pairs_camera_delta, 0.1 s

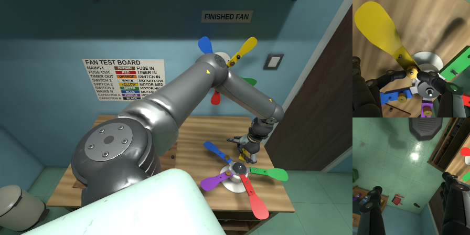R 538 325 134, 0 74 67, -44 -60 66, 126, tips 0 -75 145, 23 74 147, 0 74 147, -23 74 147. L 336 192 781, -1 69 73, 34 69 -64, 20, tips 0 20 129, 23 -101 130, 0 -17 130, -23 -103 129. Base. Head 64 42. Camera 785, 0 -74 -67

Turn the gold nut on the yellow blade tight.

R: position x=+0 y=+0 z=+0 | L: position x=+0 y=-1 z=-2 rotation rx=-0.1 ry=-14.8 rz=-14.1 grip=+6 thumb thumb_x=+0 thumb_y=+5 thumb_z=-1 index index_x=+0 index_y=-1 index_z=+0 middle middle_x=+0 middle_y=-5 middle_z=+0 | base forward=+0 left=+0 turn_left=+0.0
